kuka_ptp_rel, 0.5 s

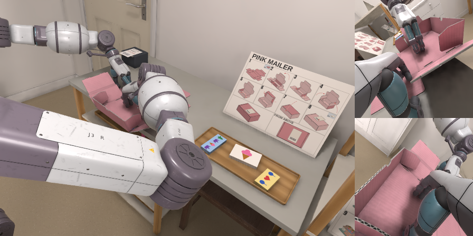R joints 85 38 -70 99 77 -55 -37, 710 -10 23, 17 1 -99, 8 100 2, 87, tips 20 4 153, 29 111 155, 5 111 155. L joints 89 40 -70 70 113 -66 -77, 796 177 2, 0 -14 -99, 3 99 -14, 28, tips 24 -25 133, 25 -92 135, 9 -54 93. Torso joints 417. Base. Camera 135 -665 641, 64 47 -60, 64 -76 9

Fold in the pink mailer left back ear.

R: GRIP(85.7)
L: PTP_REL {A1 -0.45, A2 -0.39, A3 0.71, A4 -0.13, A5 0.66, A6 0.08, A7 -0.11}
L: GRIP(28.8)
